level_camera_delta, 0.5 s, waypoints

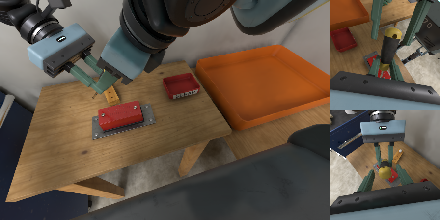R -105 169 219, -63 73 27, 27 -12 96, 60. L -145 219 237, 65 71 -28, -39 0 -92, 27. Base. Camera 399, 0 81 59, 100 0 0

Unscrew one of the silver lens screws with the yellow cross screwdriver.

R480521508500500500500 L500500500500500500473 B500500500
